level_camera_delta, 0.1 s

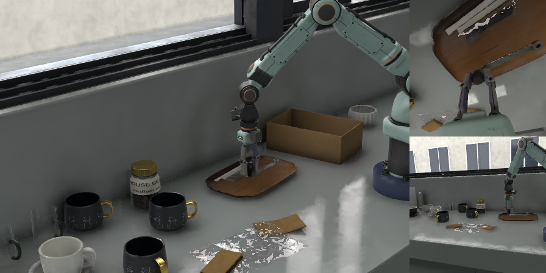R 98 668 1569, 1 100 0, 80 0 61, 24. Camera 731, -1 35 94, 100 3 0

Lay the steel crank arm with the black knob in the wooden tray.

R494520507501501501496
